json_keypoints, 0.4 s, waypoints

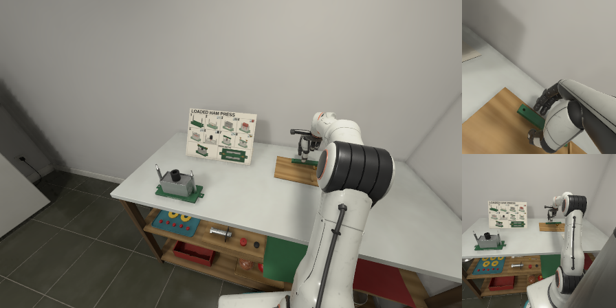R 738 -290 81, -4 -5 -100, 95 -31 -2, 45, tips 21 33 176, 34 100 178, 8 100 177, -14 57 94, -31 55 84. Base. Camera 30 151 625, 81 -4 -59, -5 -100 0
{"arm": {"points": [742.2, -283.9, 200.5, 706.5, -279.9, 81.4, 768.6, -300.2, 80.0], "thumb": [20.8, 33.3, 176.4], "index": [33.7, 99.7, 177.7], "middle": [8.5, 100.3, 177.4], "ring": [-13.7, 57.3, 94.2], "little": [-30.5, 55.3, 84.4]}, "base": [0.0, 0.0, 0.000]}

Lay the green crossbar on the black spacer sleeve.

{"arm": {"points": [749.5, -342.6, 188.7, 715.5, -339.0, 69.1, 777.1, -361.8, 68.9], "thumb": [20.9, 33.1, 176.4], "ring": [-13.7, 57.2, 93.3], "little": [-30.3, 55.2, 84.5]}, "base": [0.2, 0.1, 0.000]}
